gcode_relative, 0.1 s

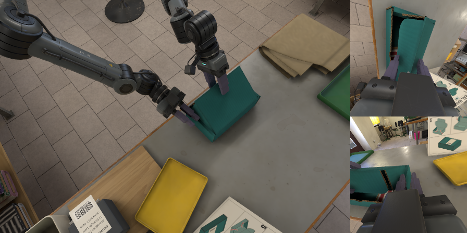R 711 -91 82, 95 19 -26, 20 -98 -1, 18. L 689 43 123, 48 0 -88, 88 -1 48, 49. Base. Camera 901 -282 722, -35 22 -91, 65 76 -6

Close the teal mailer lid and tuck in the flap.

T1 G91 G1 X0.0 Y0.0 Z0.0 A0.0 B0.0 C0.0 S18.0
T2 G91 G1 X-1.4 Y0.6 Z-4.9 A0.0 B-1.1 C-0.1 S49.0
